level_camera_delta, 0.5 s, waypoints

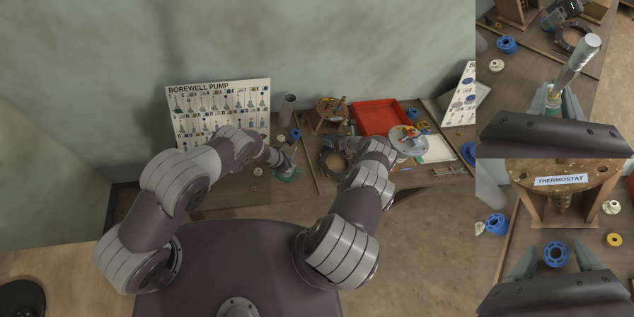R 449 874 603, -20 73 65, 95 -1 31, 70. L 219 814 444, 62 74 26, 39 0 -92, 29. Base. Head -1 60. Camera 915, 0 87 50, 100 0 0

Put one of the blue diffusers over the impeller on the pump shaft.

R500511500500500500477 L447471475 B500500500
